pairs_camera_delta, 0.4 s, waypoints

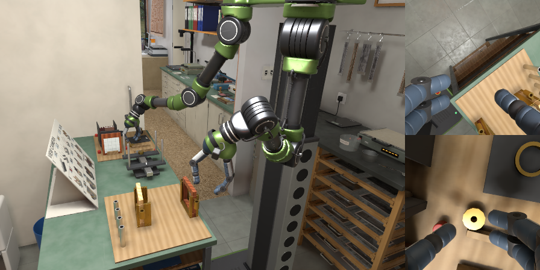R -421 23 1690, -14 86 48, 73 -23 64, 33, tips 0 -26 146, 12 25 147, -12 24 146. L 15 134 786, -28 92 27, -92 -33 19, 46, tips 0 32 145, 12 -31 147, -12 -31 147. Base. Camera 1605, 4 -93 -38

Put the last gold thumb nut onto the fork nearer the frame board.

R: position x=-2 y=+26 z=+12 rotation rx=-0.5 ry=+0.1 rz=-0.2 grip=+1 thumb thumb_x=+0 thumb_y=+0 thumb_z=+0 index index_x=+0 index_y=+1 index_z=+1 middle middle_x=+0 middle_y=+1 middle_z=+1 | L: position x=+0 y=+0 z=+0 rotation rx=+0.1 ry=+0.0 rz=+0.0 grip=+1 thumb thumb_x=+0 thumb_y=+0 thumb_z=+0 index index_x=+0 index_y=+0 index_z=+0 middle middle_x=+0 middle_y=+0 middle_z=+0 | base forward=+0 left=+0 turn_left=+0.0
